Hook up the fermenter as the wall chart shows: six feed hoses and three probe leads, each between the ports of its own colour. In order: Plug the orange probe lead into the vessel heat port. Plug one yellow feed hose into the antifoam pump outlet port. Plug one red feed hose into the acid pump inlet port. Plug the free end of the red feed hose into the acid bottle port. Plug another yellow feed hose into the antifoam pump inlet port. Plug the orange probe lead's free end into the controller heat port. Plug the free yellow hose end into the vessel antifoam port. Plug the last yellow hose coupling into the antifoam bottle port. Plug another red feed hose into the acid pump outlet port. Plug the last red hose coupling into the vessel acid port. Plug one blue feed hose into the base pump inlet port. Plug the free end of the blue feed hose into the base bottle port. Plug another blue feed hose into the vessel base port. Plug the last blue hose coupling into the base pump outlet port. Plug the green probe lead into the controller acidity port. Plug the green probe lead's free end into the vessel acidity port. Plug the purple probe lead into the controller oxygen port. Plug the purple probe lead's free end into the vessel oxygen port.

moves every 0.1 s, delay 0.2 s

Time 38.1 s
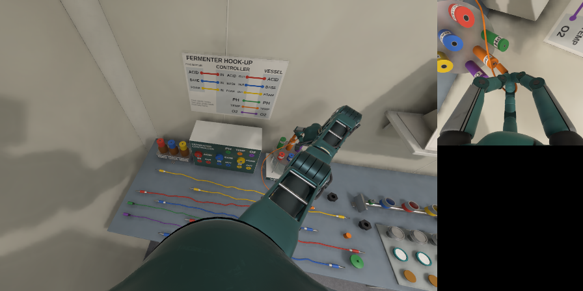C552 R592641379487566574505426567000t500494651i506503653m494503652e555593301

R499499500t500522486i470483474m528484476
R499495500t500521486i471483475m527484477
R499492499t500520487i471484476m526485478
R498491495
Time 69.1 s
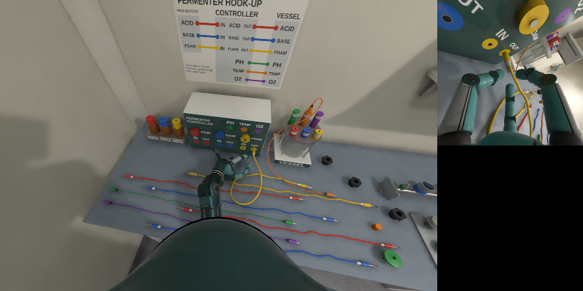C552 R531657351585513551551454427025t500479653i518510652m482510653e499648244

R484477501496503514500
R480476500495503517500
R478478498495504517500
R478482498494503517500
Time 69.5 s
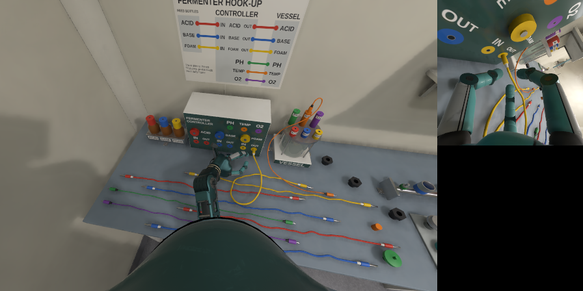C552 R526651351584526547554459427030t500476653i520511652m480511653e498648249

R478486498494503518500
R476489498494503518500
R473493498493503518500
R472495498493502517500
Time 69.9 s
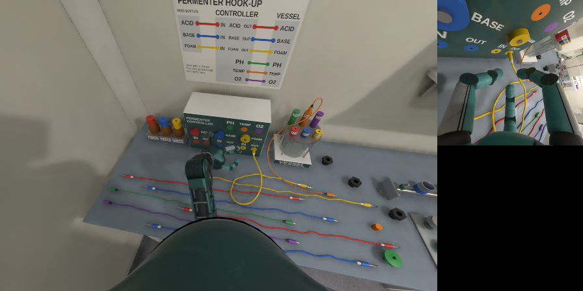C552 R517644350577548542560466427030t500476653i520512652m480512653e495646261

R471497498493502517500
R470498497492502518500
R469501496492502517500
R470503496492503517500
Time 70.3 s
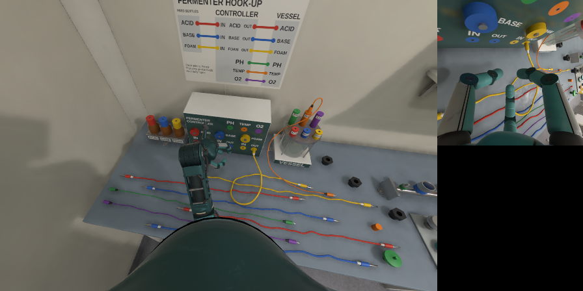C552 R503642349561573532566477428030t500476653i520512652m480512653e492642273

R471506496492503517500
R473509496492502517500
R474512496492502517500
R476515496493503517500
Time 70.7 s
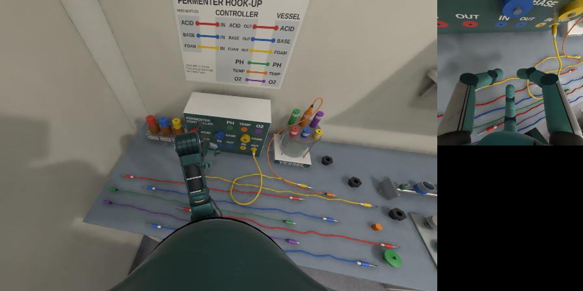C552 R489643347540589520568486428030t500476653i520512652m480512653e489639280

R478518495493503517500
R480519495492502517500
R483518496493502515500
R487514497495501511500
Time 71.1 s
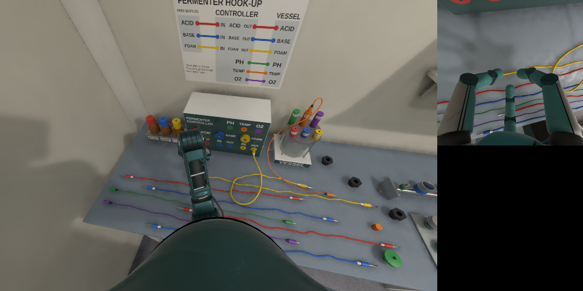C552 R477650345517598508567495426030t500476653i520512652m480512653e490639281

R493508498497501506500
hold
hold
R500500500
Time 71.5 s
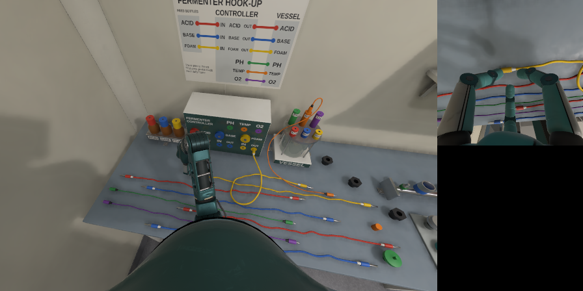C552 R471656343501600500566499425030t500476653i520512652m480512653e492640279

R500501500
R500509500501499500500
R499517501501498500500
R499521500500498500500
R499521500
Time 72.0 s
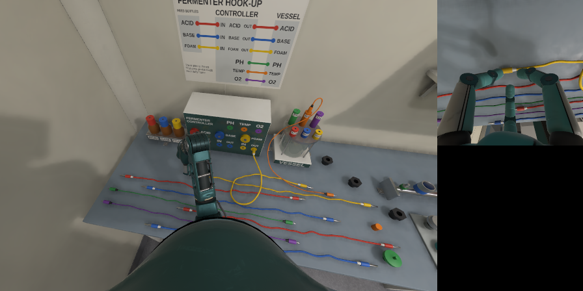C552 R471658343500600500566500425030t500476653i520512652m480512653e493640278

R500517500501499500500
R500513500
R500510500
R500507500
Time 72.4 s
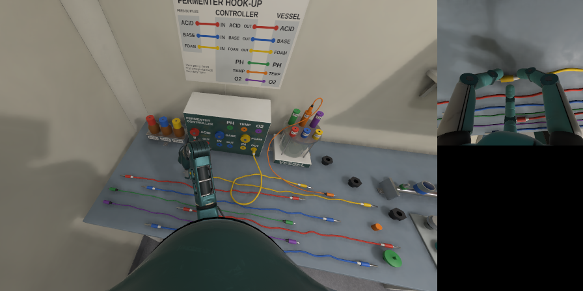C552 R471667343500600500568500427030t500476653i520512652m480512653e493642274

R500506500
Rt500505500i496498500m503498500
R500506500
Rt500505500
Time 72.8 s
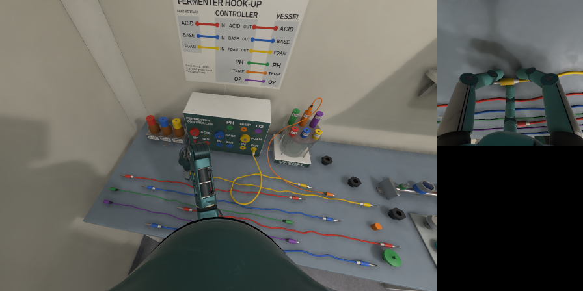C552 R470669344500600501568501427029t500477652i520512652m480511652e493642273

Rt500505500i496498501m503498501
Rt500505500m503498501
Rt500505500i496498500
Rt500499500i498499500m499501500
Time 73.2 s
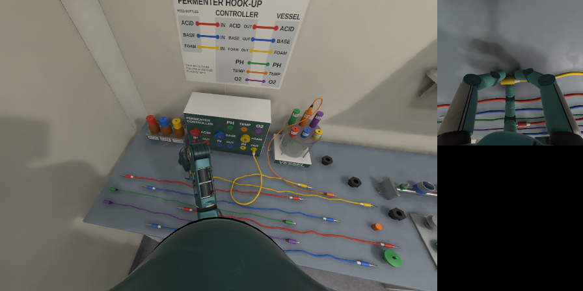C552 R470669344500600502568502427021t500482652i516509652m483510652e494642273

Rt500505497i493496496m507496496
Rt500511494i487492492m514492492
Rt500516492i483490489m519489489
R501502499i484491490
